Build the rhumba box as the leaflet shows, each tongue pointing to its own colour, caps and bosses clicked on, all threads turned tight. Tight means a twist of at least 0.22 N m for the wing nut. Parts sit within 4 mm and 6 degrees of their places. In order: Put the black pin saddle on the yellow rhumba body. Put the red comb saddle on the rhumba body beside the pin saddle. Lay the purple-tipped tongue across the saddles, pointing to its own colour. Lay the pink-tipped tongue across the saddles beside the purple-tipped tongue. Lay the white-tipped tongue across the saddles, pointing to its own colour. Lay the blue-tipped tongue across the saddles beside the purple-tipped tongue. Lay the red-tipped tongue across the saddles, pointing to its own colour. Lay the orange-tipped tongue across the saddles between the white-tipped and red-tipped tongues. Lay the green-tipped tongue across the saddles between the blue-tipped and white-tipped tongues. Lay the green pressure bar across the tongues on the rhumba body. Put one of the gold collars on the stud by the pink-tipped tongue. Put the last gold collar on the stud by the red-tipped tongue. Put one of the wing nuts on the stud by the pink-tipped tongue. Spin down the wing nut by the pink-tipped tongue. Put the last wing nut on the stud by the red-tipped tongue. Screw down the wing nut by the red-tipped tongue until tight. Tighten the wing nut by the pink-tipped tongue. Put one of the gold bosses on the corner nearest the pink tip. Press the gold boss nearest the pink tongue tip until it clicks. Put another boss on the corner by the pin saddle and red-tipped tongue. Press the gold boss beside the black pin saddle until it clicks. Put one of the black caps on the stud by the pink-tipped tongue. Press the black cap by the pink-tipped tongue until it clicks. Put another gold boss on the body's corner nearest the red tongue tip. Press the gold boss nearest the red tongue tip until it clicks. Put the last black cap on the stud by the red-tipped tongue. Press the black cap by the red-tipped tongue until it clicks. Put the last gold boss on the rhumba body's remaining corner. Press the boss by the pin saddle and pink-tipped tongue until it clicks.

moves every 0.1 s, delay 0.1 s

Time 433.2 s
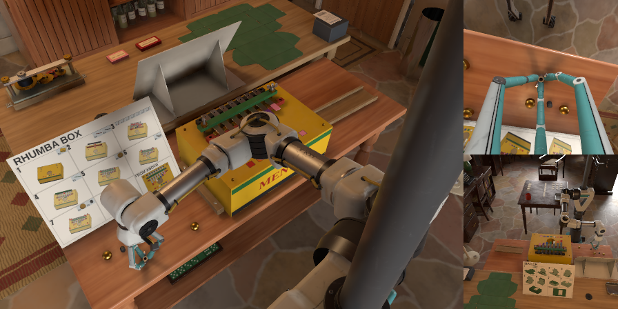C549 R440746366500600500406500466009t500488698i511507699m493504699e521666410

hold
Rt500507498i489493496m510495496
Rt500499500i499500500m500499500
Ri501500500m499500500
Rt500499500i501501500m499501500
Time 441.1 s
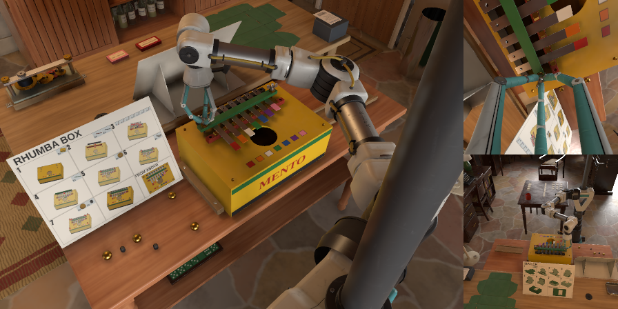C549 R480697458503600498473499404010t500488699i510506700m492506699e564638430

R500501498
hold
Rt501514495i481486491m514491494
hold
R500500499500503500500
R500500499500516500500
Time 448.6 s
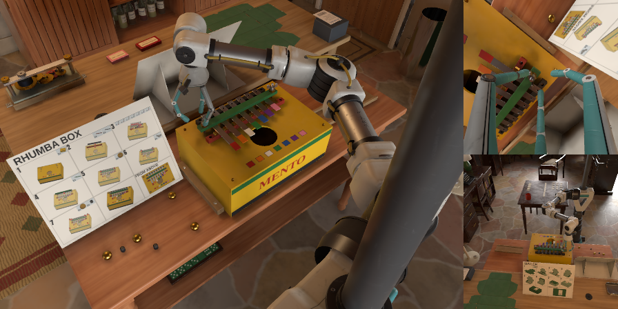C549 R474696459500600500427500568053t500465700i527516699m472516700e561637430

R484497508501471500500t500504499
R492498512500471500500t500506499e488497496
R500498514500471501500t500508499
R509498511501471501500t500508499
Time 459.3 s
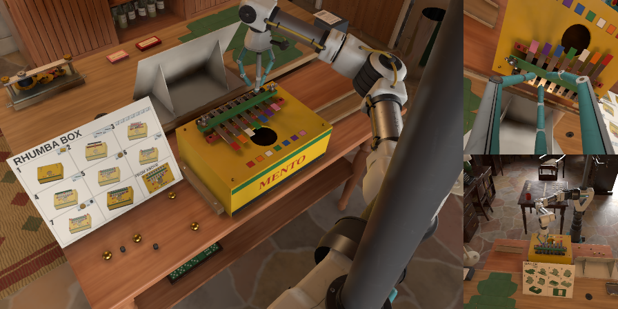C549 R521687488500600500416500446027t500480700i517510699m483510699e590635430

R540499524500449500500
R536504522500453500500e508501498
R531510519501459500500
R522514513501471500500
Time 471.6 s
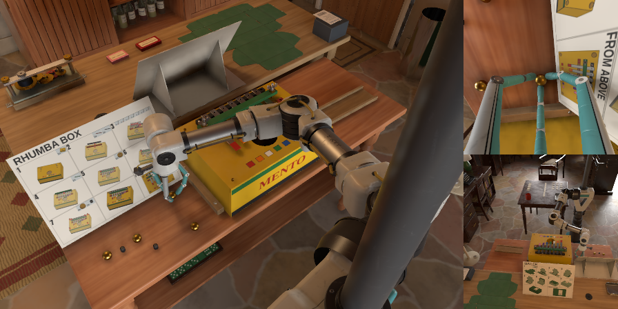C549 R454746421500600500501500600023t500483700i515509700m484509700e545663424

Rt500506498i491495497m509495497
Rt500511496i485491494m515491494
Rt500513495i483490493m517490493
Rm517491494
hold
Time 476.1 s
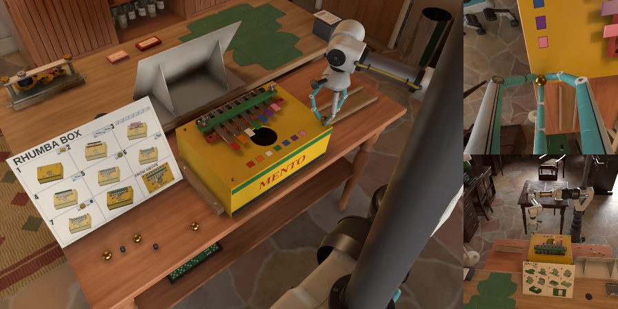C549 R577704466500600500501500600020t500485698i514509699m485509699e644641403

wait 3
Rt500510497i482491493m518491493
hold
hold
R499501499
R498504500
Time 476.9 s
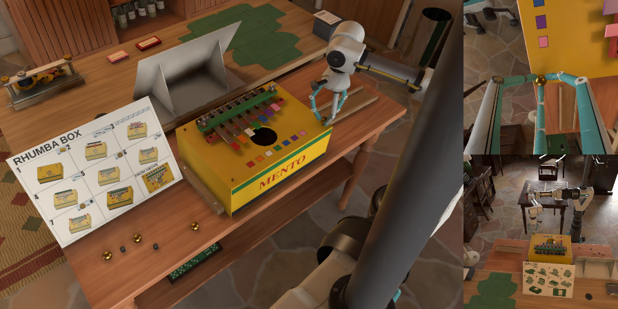C549 R577705466500600500501500600020t500485698i514509699m485509699e644641403

R498507500
R499508499
R499508498
R500507498
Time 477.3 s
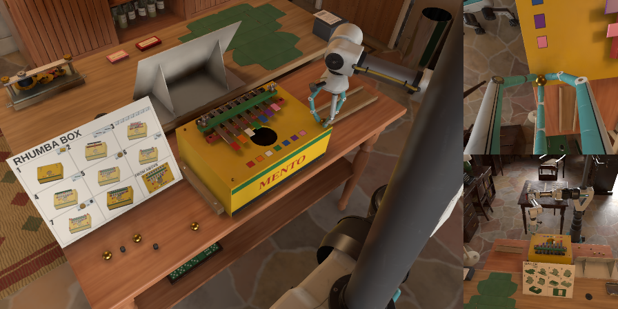C549 R577707467500600500501500600020t500485698i514509699m485509699e644641403

hold
hold
hold
Rt500507498i486494495m514493495
Rt500502500i495498499m505498499
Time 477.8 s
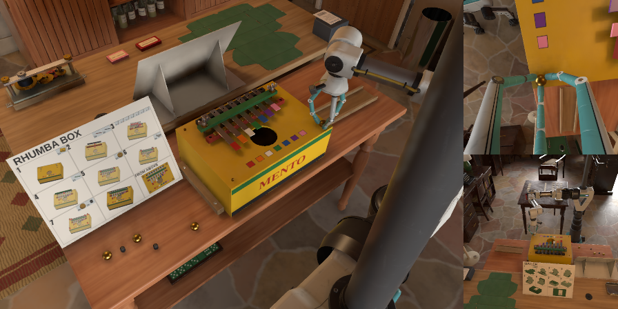C549 R577708466500600500501500600020t500485698i514509699m485509699e644641403

Rt500499500i501500500m499500500
Rt500499500i501501500m499501500
Rt500499500i501501500m499501500
Rt500498500i502501500m498501500
Ri502501500m498502500
Rt500498499i502501500
Ri502502500m498502500
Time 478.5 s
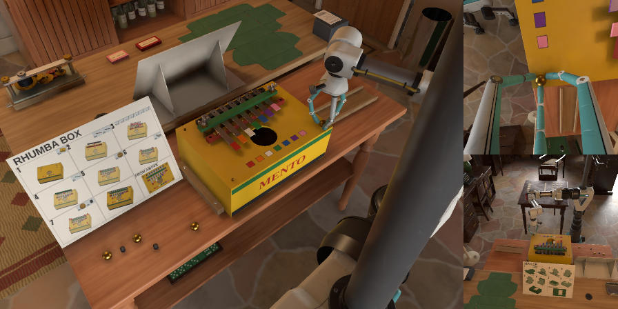C549 R577709466500600500501500600025t500482699i516510699m483510699e644641403

R500495499t500499500
R500490499
R500484499m499500501
R500483499t500499501i501500501
R500486499t500498501
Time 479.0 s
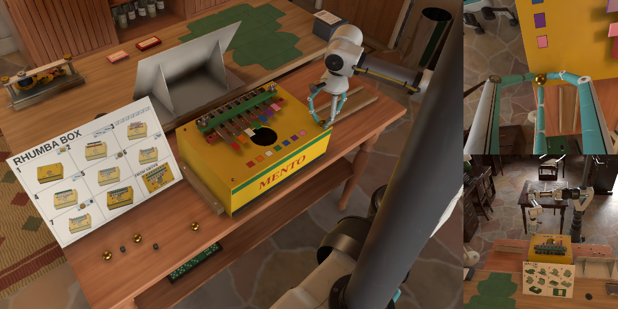C549 R577707467500600500501500600030t500480698i518511699m481512699e644641403

hold
hold
hold
hold
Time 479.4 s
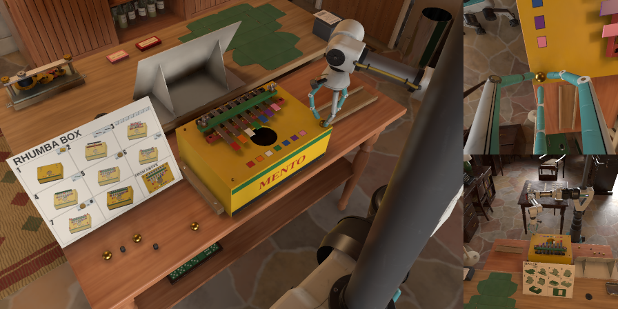C549 R577704467500600500501500600031t500478699i519512699m481511699e644641403

Rt500503500i498498500m502499500
Rt500505500i496497500m504498500
Rt500505500i496497500m504498500
Rt500505500i496498500m504498500
Rt500505500i496498500m504498500
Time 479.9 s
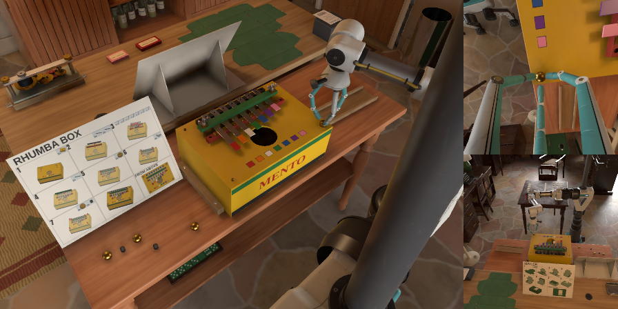C549 R577704467500600500501500600023t500483699i515509699m484509699e644641403

Rt500505500i496498500m504497500
Rt500505500i496497500m504497500
Rt500505500i496497500m504497500
Rt500505500i496498500m504498500
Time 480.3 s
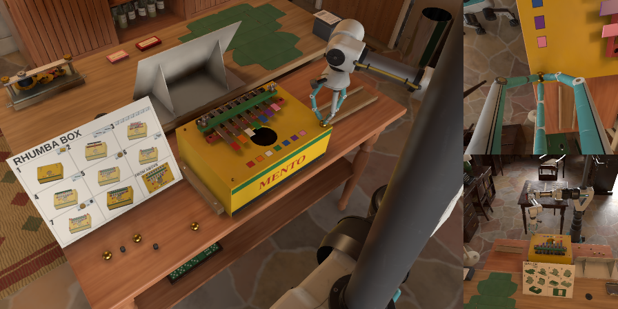C549 R577704467500600500501500600011t500490699i511506699m489506699e643641403

Rt500505500i496498500m504498500
Rt500505500i496498500m504498500
Rt500503500i496497500m504498500
Ri496497500m504497500
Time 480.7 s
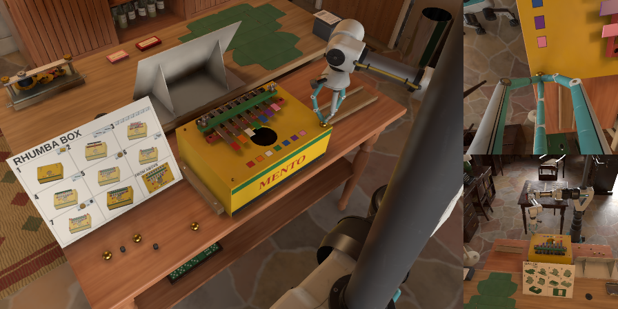C549 R577704467500600500501500600001t500495700i506504700m493504700e643641403

R499500498t500506498i494496497m506496497
R499501498t500507498i493496497m507496497
R499505498i493496497
R500508499
R500514499t500511495i487492494m512492494
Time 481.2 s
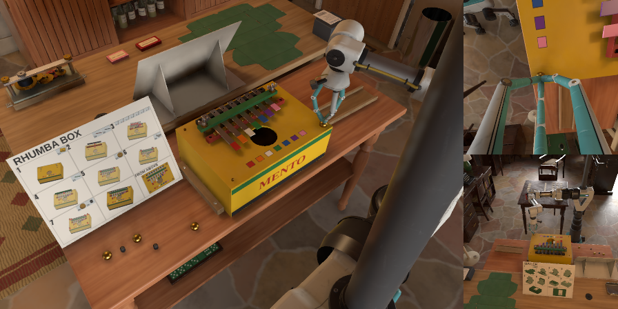C549 R577704467500600500501500600000t500496700i505504700m495504700e644641403

R500520499t500509497i490493496m510494496
R500525499
R499528499
R499529500i490493496
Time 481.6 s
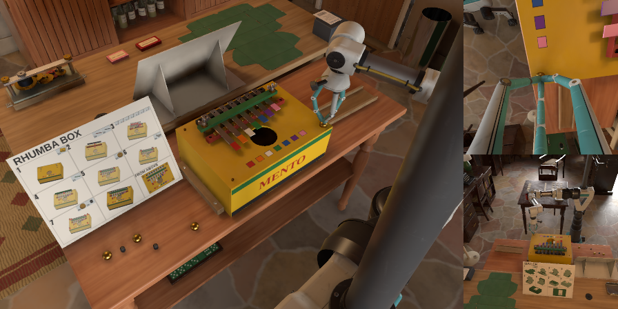C549 R577705466499600502501498600000t500496699i505504699m495504699e644641403

R499527500
R499517501
R499506501
R499504501
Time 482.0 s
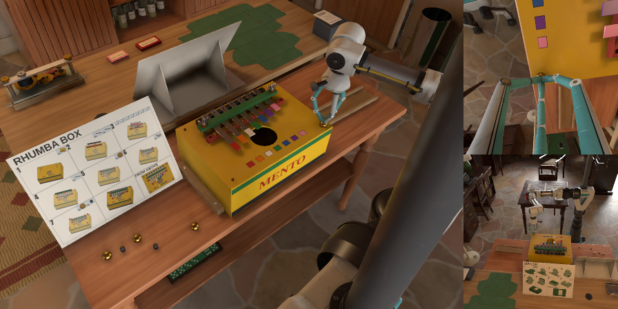C549 R577705466499600502501498600000t500497698i505505699m495505699e644641403

hold
hold
hold
hold
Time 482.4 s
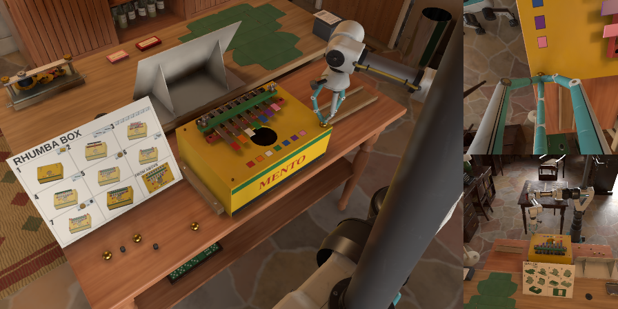C549 R577704467500600500501500600000t500496699i505504700m495504699e643641403

R499502499t500506498i492495497m507495497
R499497499t500495499i502500499m498501499
R498488498t500483500i513507500m487507500
R495478495t500480500i517509500m484509500
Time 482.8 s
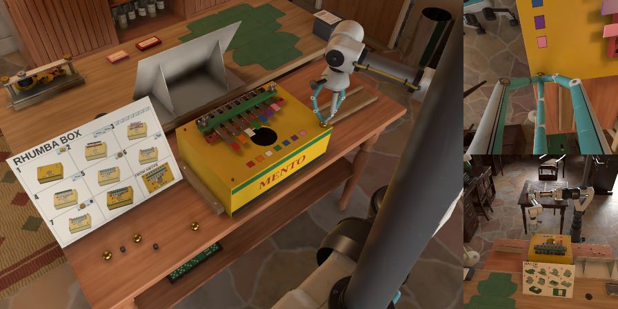C549 R577705467500600500501500600002t500493699i506504699m494504699e643641403

R483472486m487507501
R468475475
R453483466
R444492459
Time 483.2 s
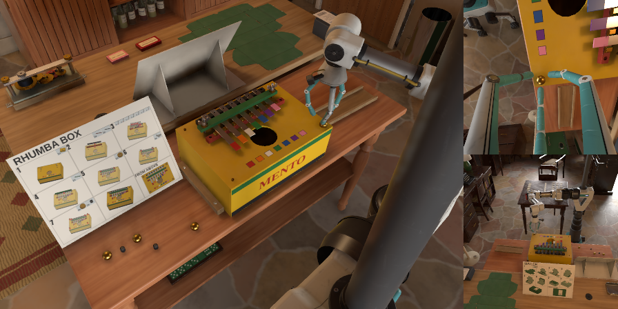C549 R573698464500600500501500600037t500475699i522512700m479512700e642641405

R440497455
R438501453
R437502453e470502523
R437502454
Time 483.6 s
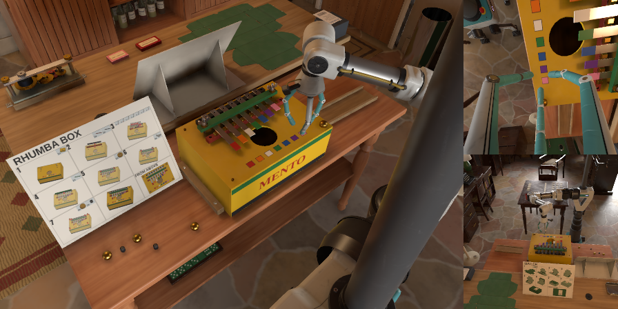C549 R553697449500600501501499600037t500475699i522513700m478512700e635642410

R437501454
R438501454
R438501453
R438502453
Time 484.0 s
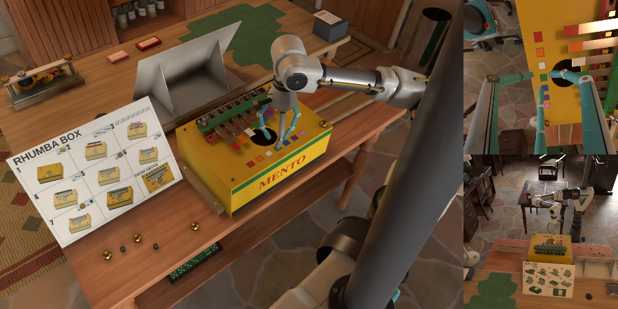C549 R535697437500600500501500600037t500475699i522513700m478512700e623643419

R438502453
R437502453e441504521
R437502454e439502518
R437502454
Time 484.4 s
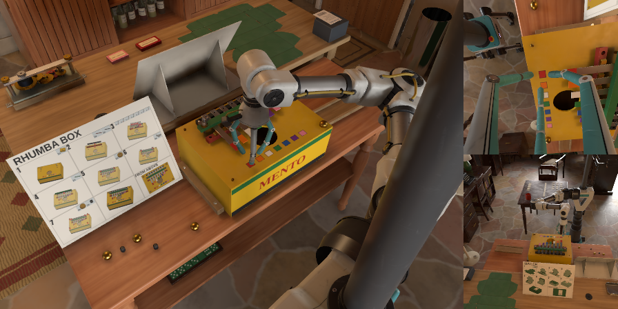C549 R514698421500600500501500600037t500475699i522513700m478512700e605644426

R438503454
R438506454
R440514455
R443524457
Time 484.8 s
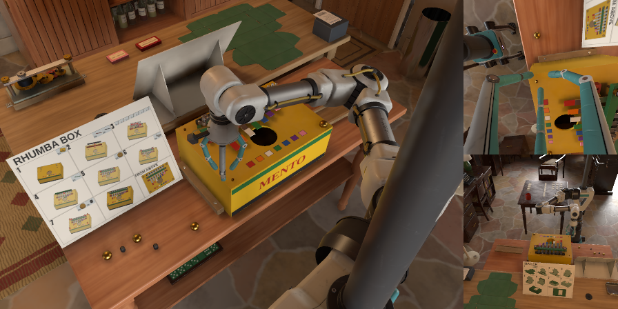C549 R494700407500600500501500600037t500475699i522513700m478512700e583645431

R450538461
R457549467e457526494
R468560475
R478566483
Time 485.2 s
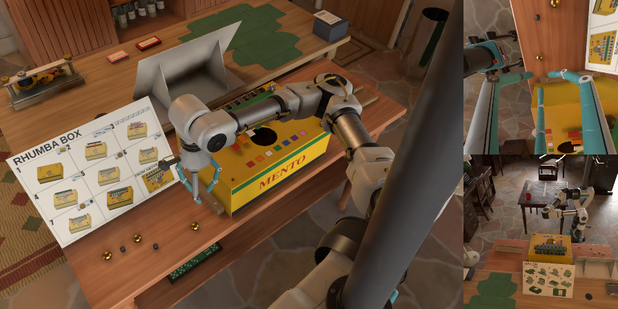C549 R480709397501600500501500600037t500475699i522513700m478512700e564651430

R488565489
R495559494
R498545497
R500531498
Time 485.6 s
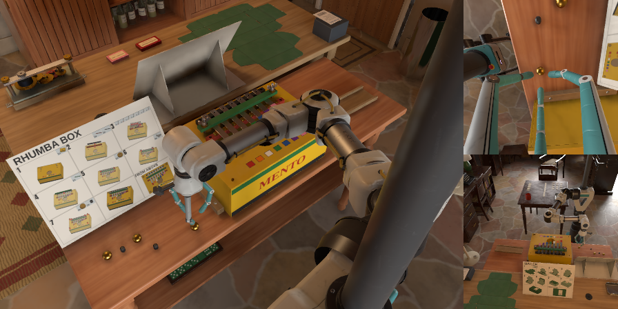C549 R474730393501600500501500600037t500475699i522513700m478512700e558661427

R500517499
R500508499
hold
hold
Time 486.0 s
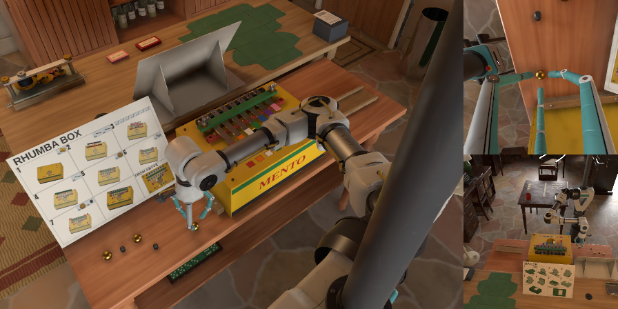C549 R474738393500600500501500600037t500475699i522513700m478512700e559666426

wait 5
R500499499
hold
hold
R500506499
R500513499500499500500
R500518499
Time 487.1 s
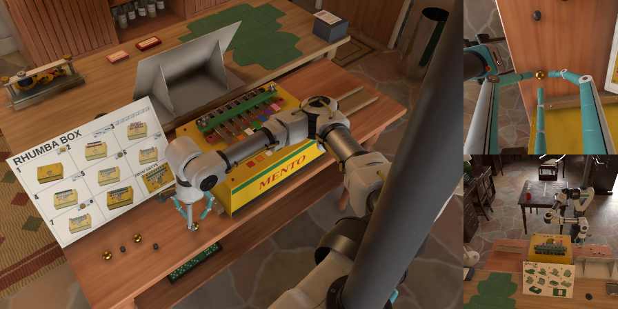C549 R474738393500600500501500600037t500475699i522513700m478512700e559666426

R500519498e502507498
R500516498
R500512498
R500508499
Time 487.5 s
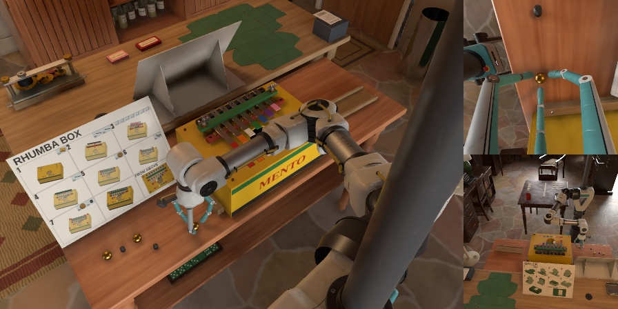C549 R474744393500600500500500600037t500475699i522513700m478512700e559668426

hold
R500501499
Rm500501500
Ri500501500
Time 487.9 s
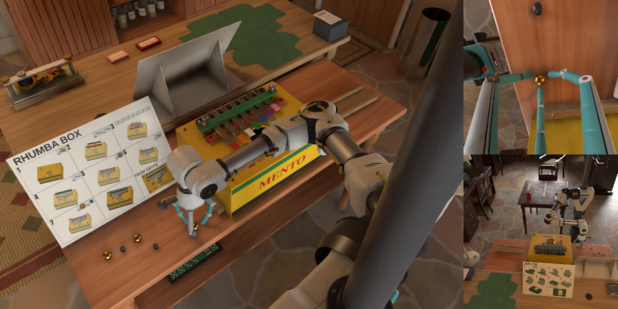C549 R474746393500600500500500600037t500475699i522512699m478512699e560669426

hold
Rt500502500i498499500m502500500
Rt500504500i496498500m504499500
hold
Rt500504500i496498500m504498500
Rt500504500i496498500m503498500
Rm503498501
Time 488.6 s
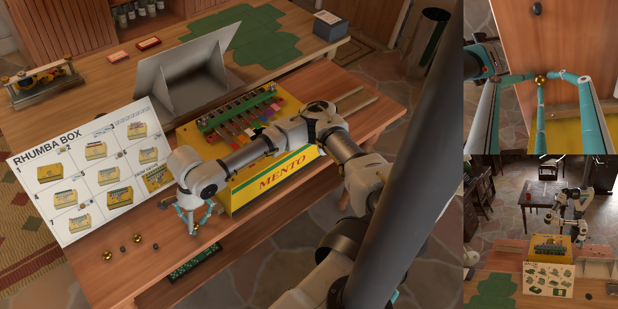C549 R474746393500600500500500600031t500479699i519511699m481511699e560669425

Rt500504501i497498501m503498501
Rt500504500i497498500m503498500
Rt500501500i496498500m504497500
Rt500502499i498499499m502499499
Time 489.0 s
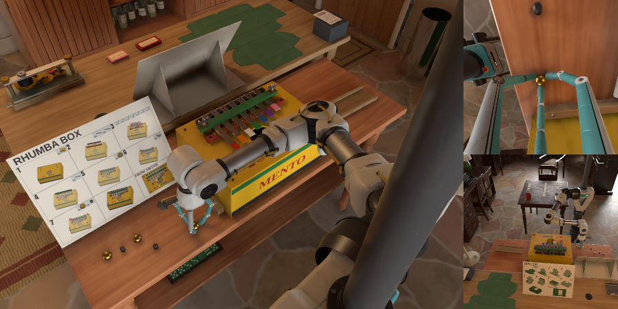C549 R474746393500600500500500600023t500483700i516509700m483510700e560669425

Rt500507498i492495497m509495497
Rt500513496i485492495m515492495
Rt500515495i482490493m518490493
hold
Rt500512496
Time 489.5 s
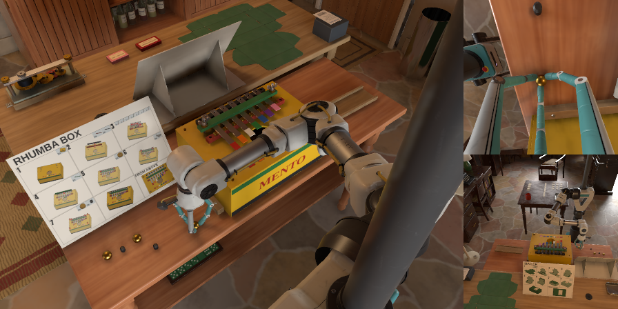C549 R474746393500600500500500600020t500486699i514508699m484509699e560669425

Rm517490494
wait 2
R500490499
R500478499
R500460499
R500447501
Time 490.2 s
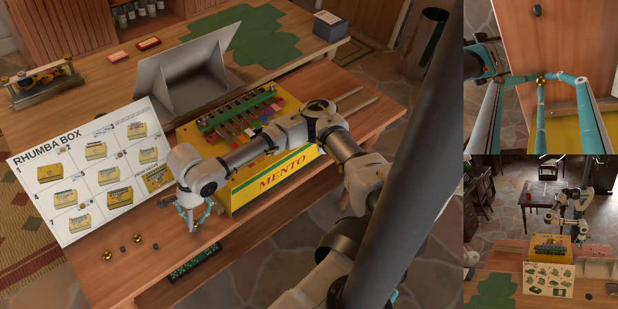C549 R474743393500600500500500600019t500486699i514508699m485509699e560668426

R499437508e500467507
R497435519e501465507
R495440534e504465507
R493448547
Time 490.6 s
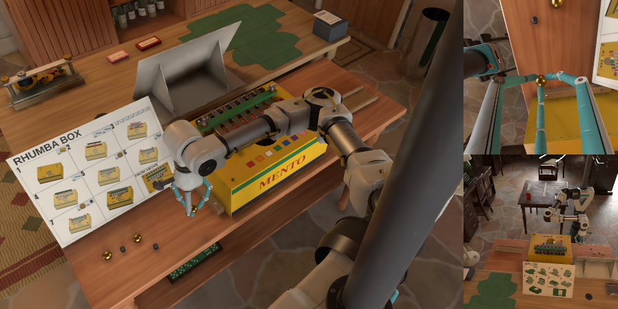C549 R474725396500600500500500600019t500486699i514508699m485509699e559660428

R491456558
R490461563
R490463565
R491465566
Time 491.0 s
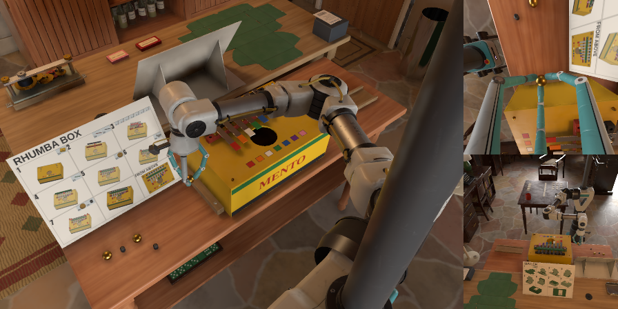C549 R471711414500600500500500600019t500486699i514508699m485509699e561651429

R491465566m518491493
R490465566
R490465566e483478497
R490467565
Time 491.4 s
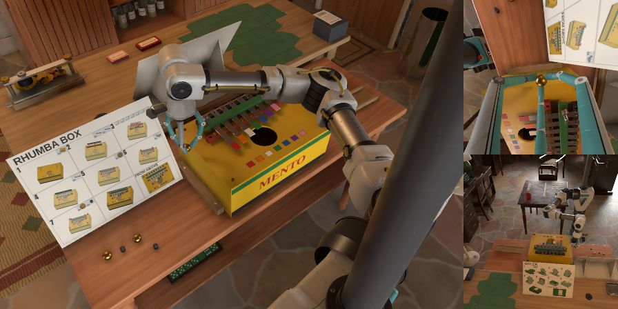C549 R468702433500600499500501600019t500486699i514508699m485510699e559645429

R491477564
R492490558
R494512542
R497527524i482491493
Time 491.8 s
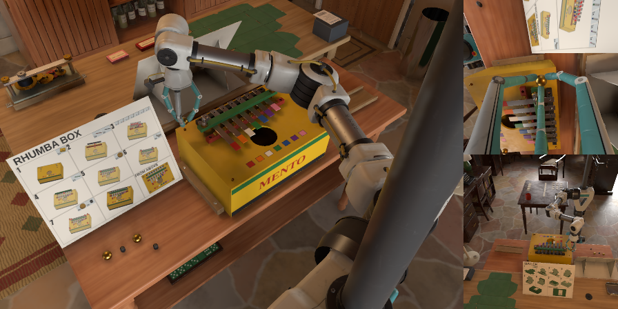C549 R465694455500600499500501600019t500486699i514508699m485510699e552640428

R499532509
R500526502
R500516499
hold
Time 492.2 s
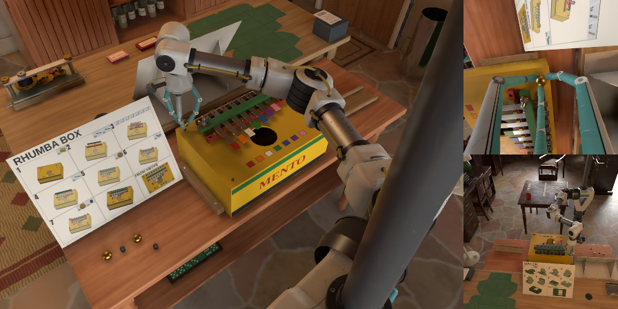C549 R464703460500600499500501600019t500486699i514508699m485510699e549644427

hold
hold
hold
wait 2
R500501498i481492493
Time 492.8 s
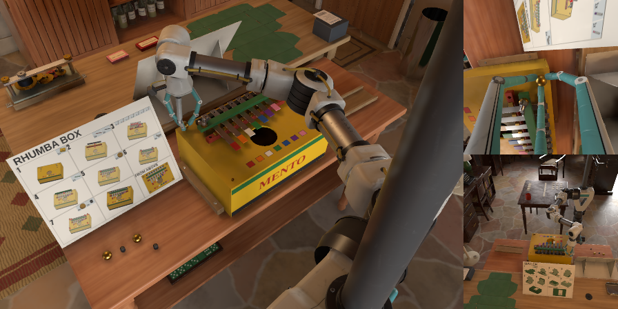C549 R464705460500600500500500600019t500486699i514508699m485510699e550645427

R500504497
R500507497
R500508498
R500507498
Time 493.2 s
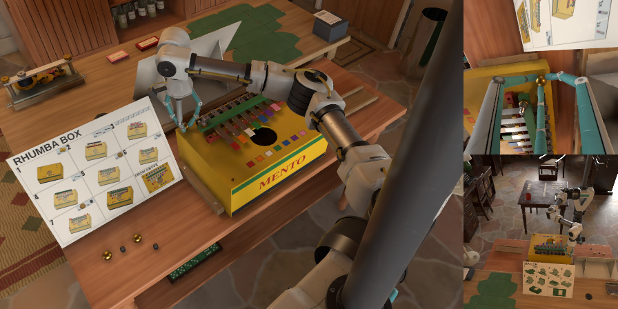C549 R464706459500600500500500600019t500486699i514509699m485509699e550646427

R501506498e500501500
R501504498
hold
hold
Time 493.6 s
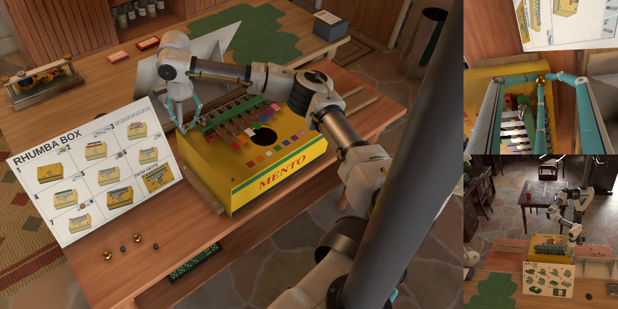C549 R464709459500600500500500600019t500486699i514509699m485509699e550646427

R500500499
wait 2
Rt500508497i486493495m514493495
Rt500503499i495498499m505498499
Rt500499500i501500500m499500500
Rt500499500i501501500m499501500
Rt500498500i501501500m499501500
Rt500498500i502501500m498501500
Rt500497500i503502500m497502500
Rt500498500
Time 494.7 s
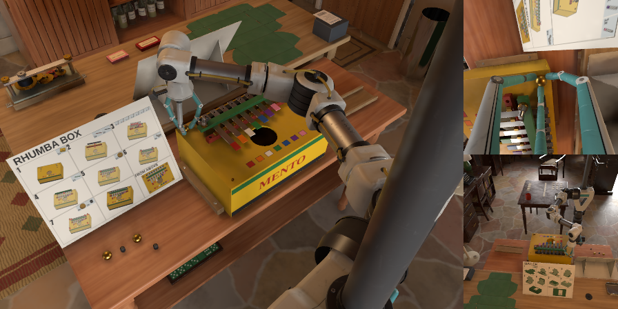C549 R464709459500600500500500600024t500483699i516510699m483510699e550646427

Ri503502500m497502500
R500495499
R500490499i502502501m498501501
R500484500t500499500i501501501
R500482500t500498500i500500501m501499500
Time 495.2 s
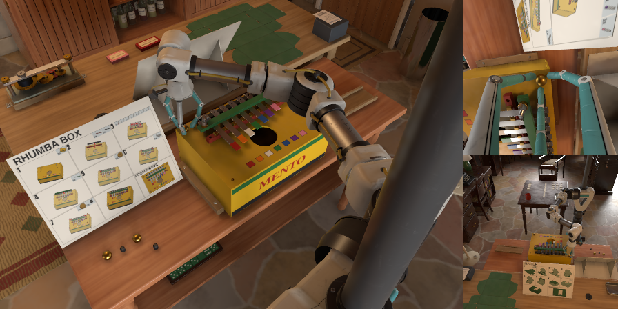C549 R464708459500600500500500600031t500481699i519512699m479512699e550646427

R500486500t500497501m502499500
Ri500499500
hold
hold
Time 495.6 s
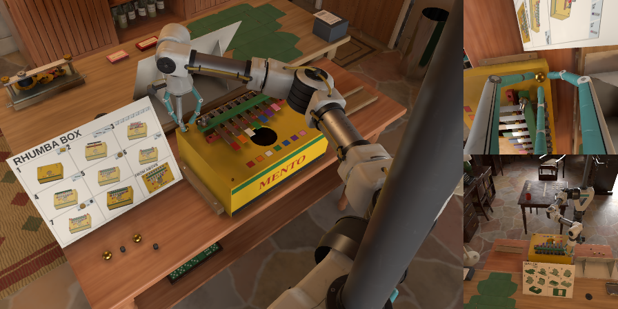C549 R464704460500600500500500600032t500478700i519512700m481512699e550644427

hold
Rt500505500i496497500m503498500
hold
Rt500505500i496497500m503498500
Rt500505500i495498500m503498500
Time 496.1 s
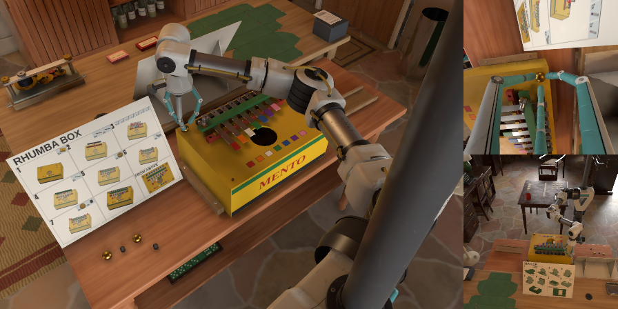C549 R464704460500600500500500600024t500482700i516509700m483510699e550644427

Rt500505500i495498500m503498500
Rt500505500i495498500m503498500
Rt500505500i496497500m503498500
Rt500505500i496497500m503498500
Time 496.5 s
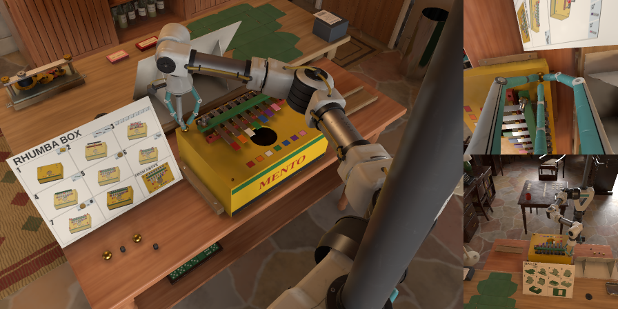C549 R464704460500600500500500600012t500489700i510506700m487508699e550644427

Rt500505500i496497500m504498500
Rt500505500i495497500m504498500
Rt500504500i495498500m504498500
Ri496498500m503498501
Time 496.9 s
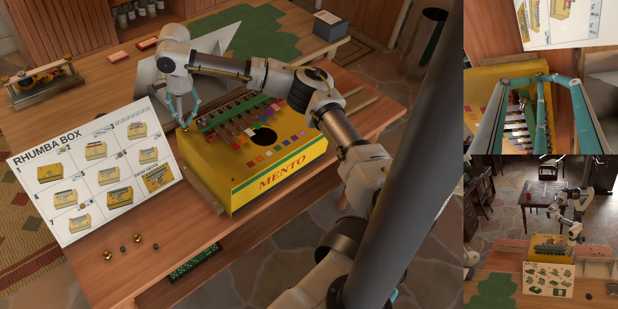C549 R464704460500600500500500600001t500495700i506504700m492505699e550644427

R500499498m504498500
R500500498m505497500
R500503498t500505498i494496497m504498498
R500506498t500507497i491494496m506496497
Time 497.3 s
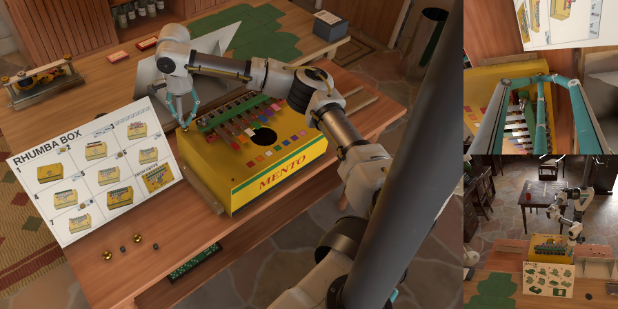C549 R464704460500600500500500600000t500495700i505504701m494504700e550644427

R500511498t500510496i488492494m510494495
R501517498i488492495
R501522499500500499500
R501527499
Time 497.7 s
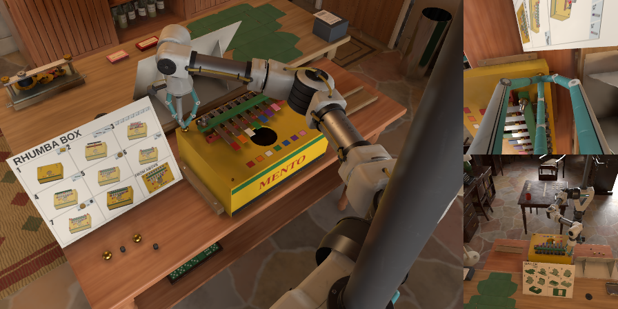C549 R464704460499600501500499600000t500496699i505504700m495504699e550644427

R501529499m509494497
hold
R501522500
R501511500
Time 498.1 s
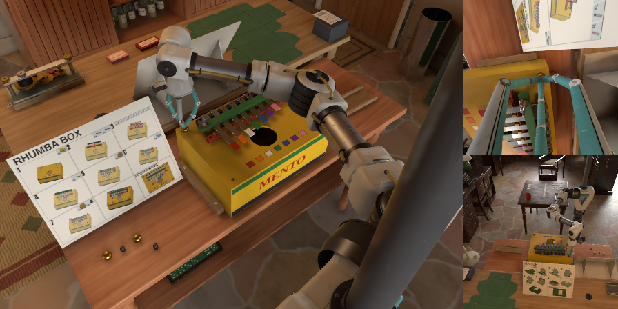C549 R464705460499600502500498600000t500497698i505505699m494504698e549645427

R501505500
R501504499
hold
hold
